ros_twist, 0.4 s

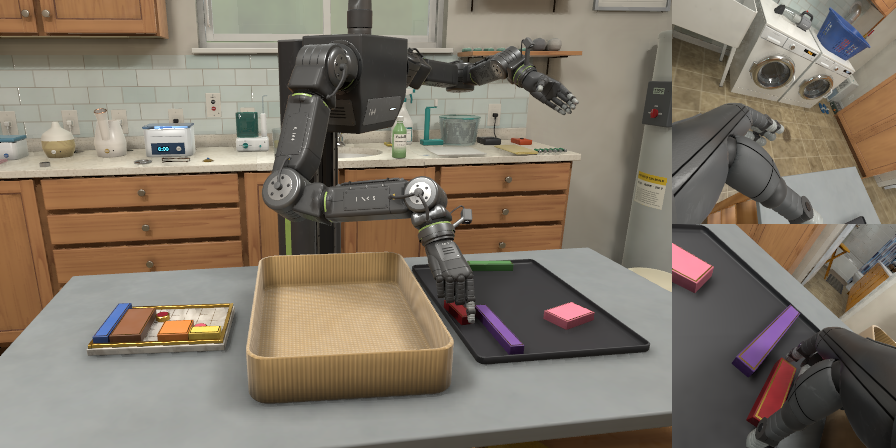R 481 -409 823, 7 7 -99, 70 -71 0, 55, tips 13 -7 104, 13 86 105, 6 37 62, -8 34 55, -18 33 50. L 510 196 1155, 41 -85 -33, -78 -52 36, 81, tips 13 10 103, 18 -89 104, 3 -89 105, -11 -90 102, -24 -88 86. Base. Camera 728 -1222 1221, -50 82 -29, 85 52 -1

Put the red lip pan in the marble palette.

right_twist: {linear: {x: 0.000, y: 0.000, z: 0.000}, angular: {x: 0.00, y: 0.00, z: 0.00}}
right_gripper: {position: 0.047}
right_thumb: {thumb_x: 0.001, thumb_y: 0.016, thumb_z: 0.000}
right_index: {index_x: 0.001, index_y: -0.017, index_z: -0.001}
right_middle: {middle_x: 0.000, middle_y: 0.000, middle_z: 0.000}
right_ring: {ring_x: 0.000, ring_y: 0.000, ring_z: 0.000}
right_little: {little_x: 0.000, little_y: 0.000, little_z: 0.000}
left_twist: {linear: {x: 0.000, y: 0.000, z: 0.000}, angular: {x: 0.00, y: 0.00, z: 0.00}}
left_gripper: {position: 0.081}
left_thumb: {thumb_x: 0.000, thumb_y: 0.000, thumb_z: 0.000}
left_index: {index_x: 0.000, index_y: 0.000, index_z: 0.000}
left_middle: {middle_x: 0.000, middle_y: 0.000, middle_z: 0.000}
left_ring: {ring_x: 0.000, ring_y: 0.000, ring_z: 0.000}
left_little: {little_x: 0.000, little_y: 0.000, little_z: 0.000}
cmd_vel: {linear: {x: 0.000, y: 0.000}, angular: {z: 0.000}}
